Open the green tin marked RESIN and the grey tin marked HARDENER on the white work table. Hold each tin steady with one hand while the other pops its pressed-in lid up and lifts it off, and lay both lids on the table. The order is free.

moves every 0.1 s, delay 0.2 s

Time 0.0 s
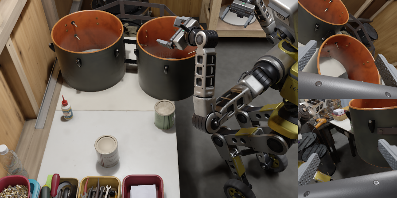C548 R602727580446521418416499555110e676770612 L516685507446537575564461566110e550724426

hold
R500498500 L500498500
R500492500e500492500 L500492500e500492500
R500484500e500484500 L500484500e500484500
R500477500e499479501 L500478500e501477499
R500475500e498477502 L500475500e502474498
R500478500e499479501 L500477500e501477499
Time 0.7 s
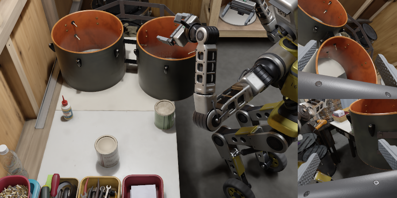C548 R602721580446521418416499555110e676764612 L516678507446537575564461566110e550718425

R500481500e500481500 L500480500e500481500
R500482500e501482499 L500482500e499483501
R500480500e500480500 L500480500e500480500
R500480500e500480500 L500481500e500481500
R500481500e500481500 L500481500e500481500
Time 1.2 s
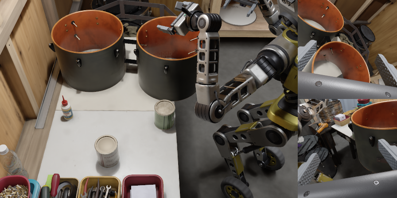C548 R602709580446521418416499555110e675753612 L516666507446537575564461566110e550706425

R500483500e501482499 L500483500e499484501
R500489500e503486497 L500488500e497490503
R500496500 Le497497502
L500500500
hold
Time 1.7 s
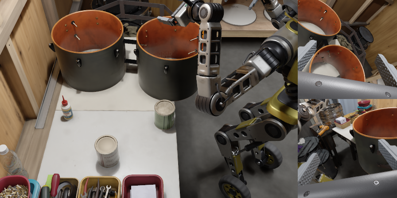C548 R602702580446521418416499555110e676745611 L516659507446537575564461566110e550699426

hold
hold
R499502493 L500506498499501500500
R497505485 L500513495498503501500
R495508475500501500500 L499523492498505502500
R494512467 L499532489497507503500e495546516
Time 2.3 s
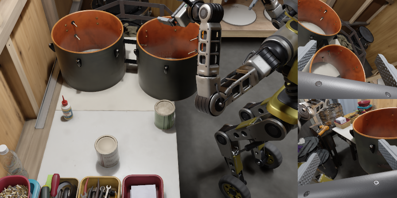C548 R601703577446521418416499555110e676746611 L517662506447538576566462565110e548703427

R492515459499502500500 L499540486496509504500e499552520
R491516454499502500500 L500545484494510504500
R492516452500502500500 L500547484494510504500
R492516452 L500547484494510504500e520542506
R492517452499502500500 L500548483494511503500e530534491
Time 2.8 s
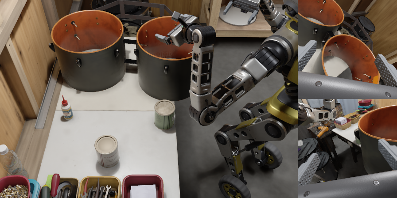C548 R597710557444521420418499557110e675754603 L516682499456540580577471557110e549732438

R492517452 L500547482494511503500e534528486
R491517452500502500500e488516474 L500547483494510504500e534524487
R491517452 L499547484494510504500e532521490
R491517452500502500500 L499547484495510504500e531516490
R490518454 L499548485495510504500e530513490
